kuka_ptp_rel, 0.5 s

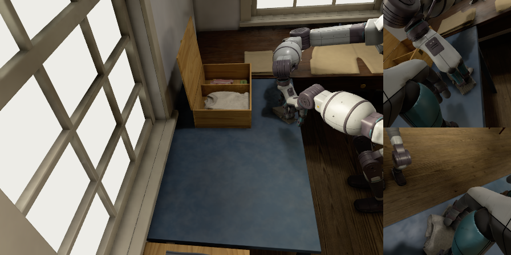R joints 109 24 -77 103 89 -90 -48, 634 50 42, 21 -31 -93, -53 76 -37, 56, tips 21 19 154, 30 94 155, 6 96 155. L joints 145 71 -115 125 100 -46 -13, 606 215 109, 0 0 -100, -47 88 0, 50, tips 21 -23 153, 30 -94 154, 5 -93 154. Torso joints 313. Base. Camera 830 1407 1156, 18 -72 -67, -98 -14 -11

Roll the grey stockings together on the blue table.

R: PTP_REL {A1 1.86, A2 -1.00, A3 -1.97, A4 0.23, A5 -1.99, A6 -1.83, A7 2.38}
R: GRIP(82.0)
R: SET_index({index_x -0.1, index_y 11.6, index_z -1.7})
R: SET_middle({middle_x 1.1, middle_y 7.2, middle_z -0.7})
L: PTP_REL {A1 -0.05, A2 0.03, A3 -0.02, A4 -0.05, A5 0.05, A6 0.03, A7 -0.11}
L: GRIP(50.5)
